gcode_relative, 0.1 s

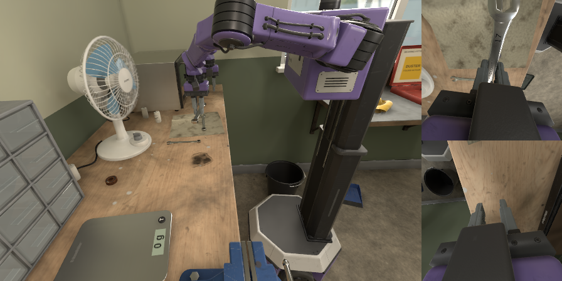R 487 -270 251, 0 0 -100, 98 18 0, 31. L 500 25 250, -1 1 -100, -100 2 1, 17. Base. Camera 340 810 592, 13 -84 -53, -99 -11 -5

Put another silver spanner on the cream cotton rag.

T2 G91 G1 X-1.2 Y-12.8 Z-12.1 A0.0 B0.1 C2.4 S0.0
